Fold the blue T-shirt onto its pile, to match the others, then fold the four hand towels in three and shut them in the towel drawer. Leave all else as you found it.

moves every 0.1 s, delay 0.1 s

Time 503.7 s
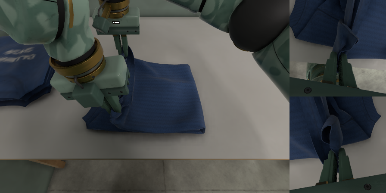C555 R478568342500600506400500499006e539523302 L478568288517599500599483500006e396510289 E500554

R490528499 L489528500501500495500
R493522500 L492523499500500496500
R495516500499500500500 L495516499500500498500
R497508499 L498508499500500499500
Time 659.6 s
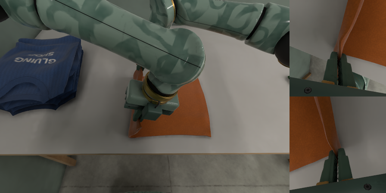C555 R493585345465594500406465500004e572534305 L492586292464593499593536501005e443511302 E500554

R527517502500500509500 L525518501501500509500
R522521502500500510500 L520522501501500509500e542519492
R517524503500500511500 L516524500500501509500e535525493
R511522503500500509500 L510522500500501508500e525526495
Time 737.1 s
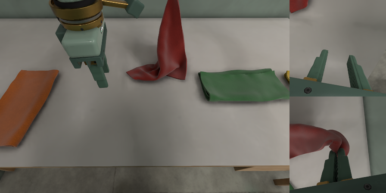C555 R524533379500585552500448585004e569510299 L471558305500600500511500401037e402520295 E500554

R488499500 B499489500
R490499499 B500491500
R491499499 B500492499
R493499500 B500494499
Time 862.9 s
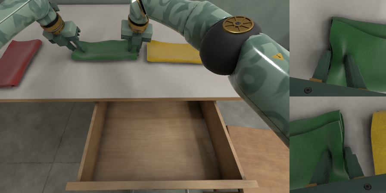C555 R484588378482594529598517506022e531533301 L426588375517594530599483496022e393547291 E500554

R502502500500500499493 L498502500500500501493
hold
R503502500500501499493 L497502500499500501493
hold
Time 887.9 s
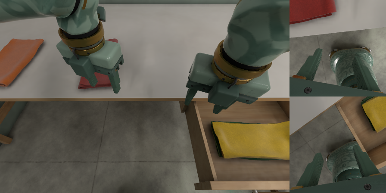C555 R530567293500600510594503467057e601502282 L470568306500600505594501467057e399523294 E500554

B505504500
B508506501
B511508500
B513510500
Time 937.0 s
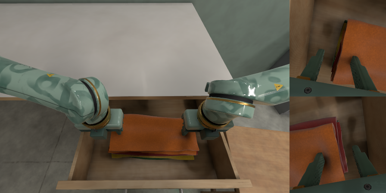C555 R536604291499600508600500501053e603524288 L467605290501600508600499501050e396534293 E500554

R500475499 L499474500e498480497
R498475499 L501473500e500479498
R499474500 L501473499e501479498
R501474502501501500500 L500473500500503501500e499481497
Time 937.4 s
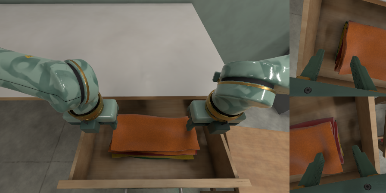C555 R536594291500600508600500501053e605518284 L465594290500600508600500501050e394527292 E500554

R502475503501503500500 L498474501501506501500
R505475505500504500500 L495475501501507501500
R508476507500504500500 L493476502501508501500
R510476509501504500500 L492476503502508501500
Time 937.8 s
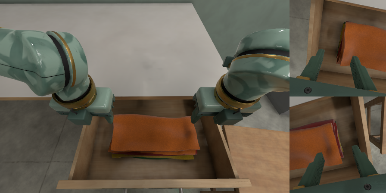C555 R538583292500600509600501497053e608512280 L464583291500600509600501494050e392519289 E500554

R511477509501504500500 L492477503502507501500
R508481508501503500500 L493481502501506501500
R506487505 L495486501500504501500
R503493502500501500500 L498493500500502501500
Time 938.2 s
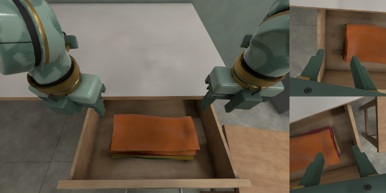C555 R542574296499599510600501492053e612509275 L461573292500599512599502483050e388514285 E500554

hold
R500499500
hold
B499500500
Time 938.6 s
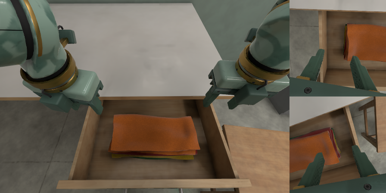C555 R542572297499600510600501491053e612508274 L460572292500599512598503481050e388513284 E500554

B493501500
B482504500
L499498498 B469507501
B457510501
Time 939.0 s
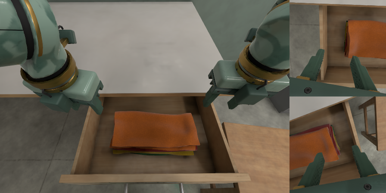C555 R542572297499600510600501491053e612508275 L460572292499599511598503481050e388513285 E500554

B448512501
B442513501
B439513502
B440513502
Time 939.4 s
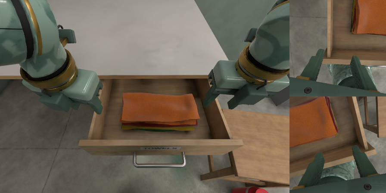C555 R542572297499600510600501491053e613508277 L460571292499599512598503481050e389513288 E500554

B444513501
B451511501
B460509501
B472506500
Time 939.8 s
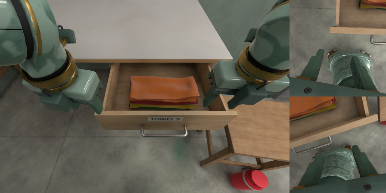C555 R543572297500599510600501491053e613508276 L460571292500599512598503481050e389513287 E500554

B486503500
hold
hold
hold
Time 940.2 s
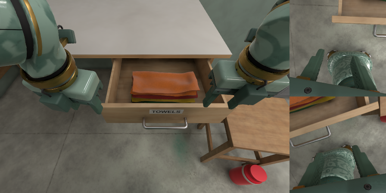C555 R542572297499600510600501491053e612508273 L460572292500599512598503481050e388513284 E500554

hold
hold
hold
R506498501 L509502501501498500460
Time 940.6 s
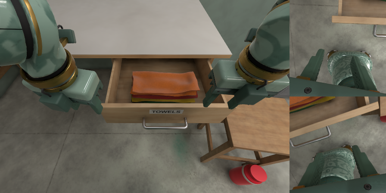C555 R542572297499600510600501491053e612508274 L460571292500599512598503481050e388513284 E500554

R513495503500501500500 L520504502503496499460
R521493505500502500500 L533506503505494499460
R525492507500503500500 L541508504506492498480
R527491508500503500500 L544510504507491497500
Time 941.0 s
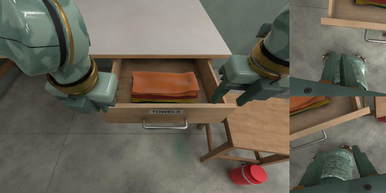C555 R549570299499600510599502489053e616509269 L471574294499599517599503489010e397511290 E500554

R527492507500503500500 L544511504507491497500e549499519
R526492507500504500500 L542514503509494498500
R525492507500505500500 L541518502511497499500
R525492507500506500500 L540523501512499499500
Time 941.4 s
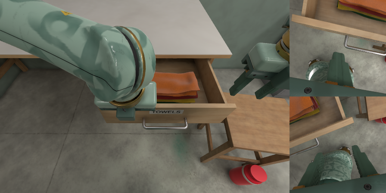C555 R562566302499600510598503483053e623513259 L491581295499595530600501500000e424509299 E500554

R524492507500506500500 L539527500513500499500
R520493506500506500500 L534528502514500499500e553515503
R516494505500506500500 L528528505514501499500
R511495504501504499500 L521527510515501499500
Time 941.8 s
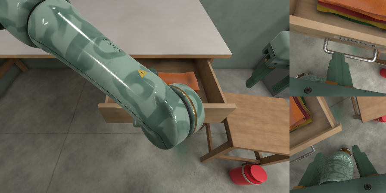C555 R570563305499600510597503475053e626515255 L504591296499589546600501501000e442513300 E500554

R507496503500503499500 L516526514515500499500
R505497502500502500500e501504500 L511521513513500499500
R503498501 L507515510509501499500
R502498500 L503507506505501500500
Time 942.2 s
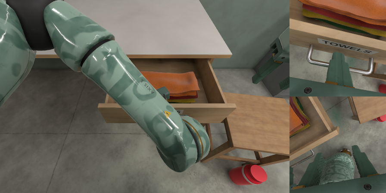C555 R573562306500600510596503471053e627515253 L511602302500578562600500500000e457519299 E500554

R500498500 L500502502502500500500
hold
L500499499
L500499499
hold
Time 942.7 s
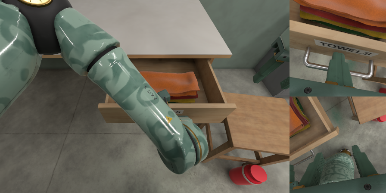C555 R574562307500600510596503471053e627516253 L511603303500577564600500500000e459521299 E500554

R499500499 L499500499
R499499499
R499499499
hold
hold
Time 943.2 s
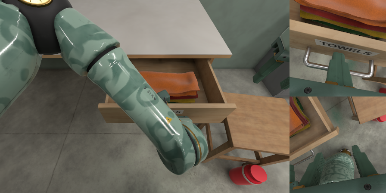C555 R573562306500600510596503471053e627516253 L511603302500577564600500500000e459521299 E500554

L499499504
L499499509
L499500515
L500500519
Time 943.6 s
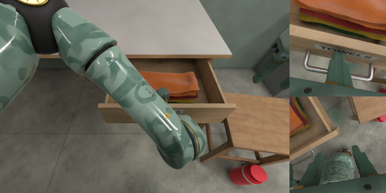C555 R573562306500600510596503471053e627516253 L511603305500577564600500500000e458521299 E500554

L500499522
L499499524
L499499523
L499499523
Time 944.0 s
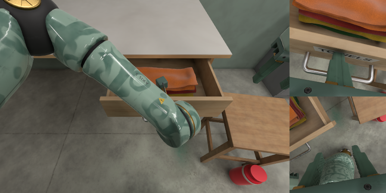C555 R573562306500600510596503471053e627516253 L511603314500577564600500500000e453523301 E500554

L499499522
L499499522
L499499522
L500499523
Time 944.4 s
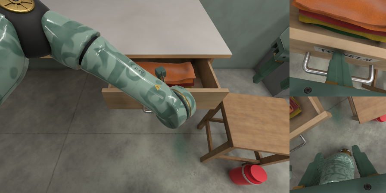C555 R573562306500600510596503471053e627516253 L511603324500577564600500500000e449525302 E500554

L500499522
L500499522
L499499522
L499499522
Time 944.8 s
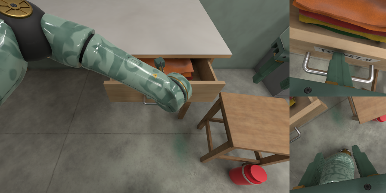C555 R573562306500600510596503471053e627516253 L511603333500577564600500500000e446527303 E500554

L499499522
L500499522
L500500522
L499500522
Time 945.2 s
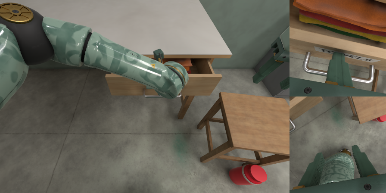C555 R573562306500600510596503471053e627516253 L511603343500577564600500500000e445530303 E500554

L499499521
L499499522
L500499522
L500499522
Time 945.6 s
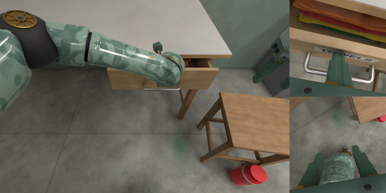C555 R573562306500600510596503471053e627516253 L511603352500577564600500500000e445532304 E500554

L500499521
L499499521
L499500521
L499500521e508503499
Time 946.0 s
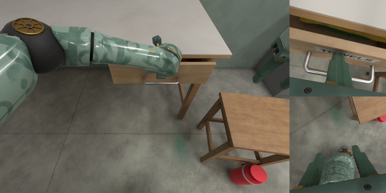C555 R573562306500600510596503471053e627516254 L511603363500577564600500500000e446536303 E500554

L500500517
L500499512
L500499506
hold
